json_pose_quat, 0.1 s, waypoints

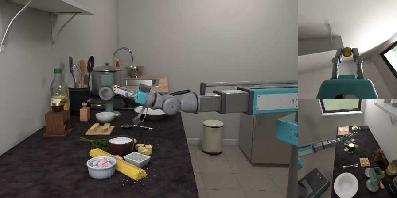R 772 -396 241, 83 -46 31, 51 85 -13, 25. Camera 1324 387 395, -65 -73 -19, -75 66 0
{"arm": {"position": [0.772, -0.396, 0.241], "rotation": [0.770, 0.106, 0.576, -0.255], "gripper": 0.025}}

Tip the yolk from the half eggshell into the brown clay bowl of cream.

{"arm": {"position": [0.772, -0.396, 0.238], "rotation": [0.765, 0.106, 0.582, -0.254], "gripper": 0.024}}
